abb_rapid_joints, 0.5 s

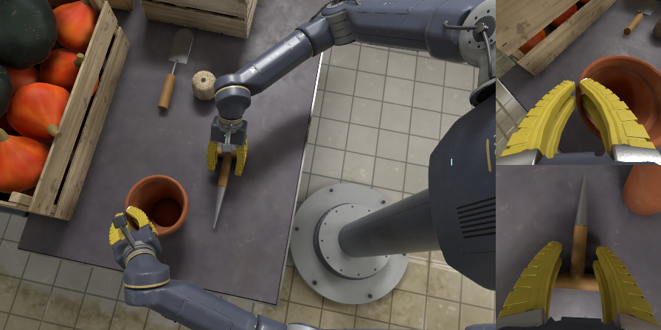R joints 23 39 -42 97 -130 74 -70, 521 -175 740, 12 59 -80, 98 -20 0, 57. L joints 42 7 -32 69 -145 71 -56, 758 -24 856, 39 -66 -64, -86 -51 0, 5. Camera 464 106 1808, -1 -26 -97, -100 2 0
T_ROB_R: MoveAbsJ [23.4,39.3,-42.3,97.2,-129.7,74.4,-69.6], vmax, fine, tool0;
T_ROB_R: g_MoveTo 57.0;
T_ROB_L: MoveAbsJ [41.9,7.3,-32.5,69.1,-145.2,70.7,-56.2], vmax, fine, tool0;
T_ROB_L: g_MoveTo 5.4;

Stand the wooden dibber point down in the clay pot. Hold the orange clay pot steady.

T_ROB_R: MoveAbsJ [23.3,39.3,-42.3,97.3,-129.7,74.4,-69.5], vmax, fine, tool0;
T_ROB_R: g_MoveTo 9.7;
T_ROB_L: MoveAbsJ [41.8,7.3,-32.5,69.1,-145.3,70.6,-56.0], vmax, fine, tool0;
T_ROB_L: g_MoveTo 3.4;
